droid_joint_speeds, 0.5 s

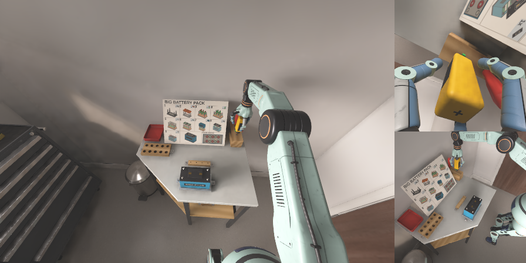R joints 1 57 43 0 75 -1, 678 -14 164, -1 0 -100, 100 0 -1, 69, tips 0 -43 147, 37 21 147, -37 22 147. Torso joints 308. Base. Camera 50 215 741, 69 5 -72, 7 -100 0

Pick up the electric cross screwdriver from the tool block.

[0.00, 0.04, 0.05, 0.00, -0.09, 0.00, 0.51, 0.000, 0.000, 0.000, 0.000, 0.000, 0.000, 0.000, 0.000, 0.000, 0.000, 0.000, 0.000, 0.000]
